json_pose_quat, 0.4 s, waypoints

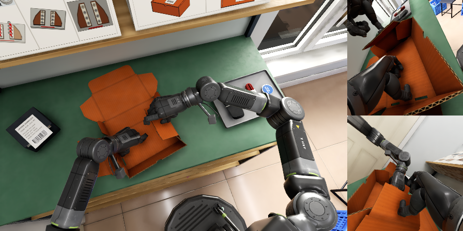R 545 -53 964, 16 56 -81, 21 78 59, 30, tips 16 16 107, 16 78 107, 6 43 74, -10 40 66, -21 39 59. L 549 44 849, 1 0 -100, -5 100 0, 29, tips 15 -16 107, 16 -78 107, 6 -44 74, -9 -40 66, -21 -39 59. Base. Camera 308 65 1652, 29 -26 -92, -61 -79 3
{"right": {"position": [0.545, -0.053, 0.964], "rotation": [0.043, 0.125, 0.943, 0.305], "gripper": 0.030, "thumb": [0.016, 0.016, 0.107], "index": [0.016, 0.078, 0.107], "middle": [0.006, 0.043, 0.074], "ring": [-0.010, 0.040, 0.066], "little": [-0.021, 0.039, 0.059]}, "left": {"position": [0.549, 0.044, 0.849], "rotation": [0.005, -0.024, 1.000, -0.001], "gripper": 0.029, "thumb": [0.015, -0.016, 0.107], "index": [0.016, -0.078, 0.107], "middle": [0.006, -0.044, 0.074], "ring": [-0.009, -0.040, 0.066], "little": [-0.021, -0.039, 0.059]}, "base": [0.000, 0.000, 0.000]}

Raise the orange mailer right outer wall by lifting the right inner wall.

{"right": {"position": [0.537, -0.128, 0.985], "rotation": [0.040, 0.129, 0.950, 0.281], "thumb": [0.015, 0.016, 0.107]}, "left": {"position": [0.548, 0.045, 0.833], "rotation": [-0.001, -0.022, 1.000, 0.001], "gripper": 0.033, "thumb": [0.013, -0.014, 0.109], "index": [0.015, -0.080, 0.109]}}
